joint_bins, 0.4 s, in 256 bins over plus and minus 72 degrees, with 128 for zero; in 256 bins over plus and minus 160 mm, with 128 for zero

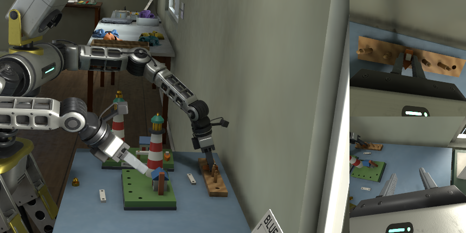R joints 60 94 -61 111 -68 42 -27, 461 -362 254, 62 44 -65, 58 -82 0, 60. L joints 90 24 -125 58 -85 48 50, 625 234 41, 30 6 -95, 21 -98 0, 23. Torso joints 391. Base. Camera 680 -1564 728, -11 96 -28, 99 13 6

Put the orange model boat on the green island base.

128 128 128 128 128 128 128 139 142 134 128 146 126 136 138 30 128 128 128 128
